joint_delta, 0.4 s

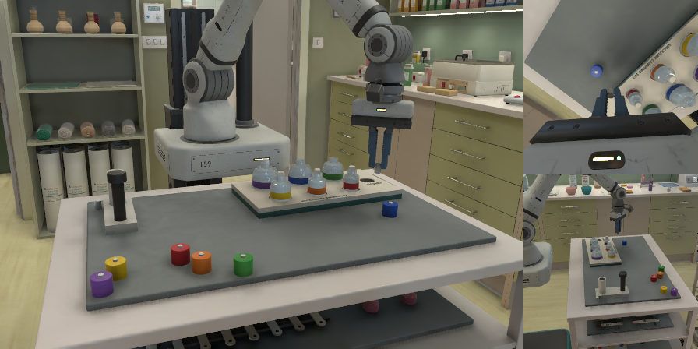R joints -23 32 99 0 49 64, 567 209 110, 0 0 -100, -66 -75 0, 12. Torso joints 520. Base. Camera 1320 -330 351, -89 35 -29, 36 93 1

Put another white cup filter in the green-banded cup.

R461373680501451539498 B500500500
